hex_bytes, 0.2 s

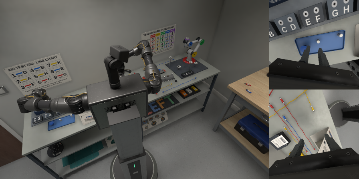R -187 992 1145, 0 100 0, 19 0 -98, 71. L -853 1132 891, 0 100 0, 100 0 -6, 28. Base. Camera 1248, -5 69 72, 100 7 0

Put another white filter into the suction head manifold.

8068037FF8008008005A680D7FD7FF800800800BF880080084E
